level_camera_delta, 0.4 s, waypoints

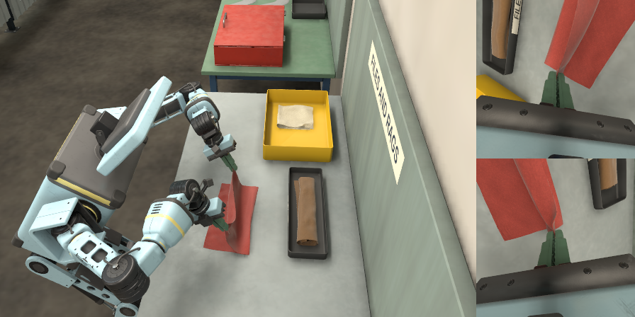R -76 1159 1004, 51 86 7, 85 -50 -15, 2. L -47 1162 1294, 48 86 -17, -87 49 1, 2. Base. Camera 1276, -2 65 76, 100 3 0

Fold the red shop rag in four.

R502499500500500501499 L502498500500500500498 B500500500
